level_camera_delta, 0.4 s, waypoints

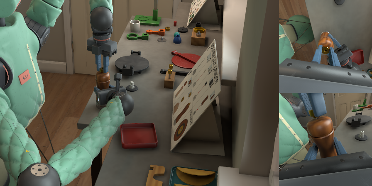R -130 936 1633, -41 19 89, 91 0 41, 48. L -130 846 1634, 0 100 0, 85 0 -52, 22. Camera 1020, 1 50 86, 100 -2 0

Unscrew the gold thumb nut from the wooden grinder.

R500500500500500499489 L500500500500501499511
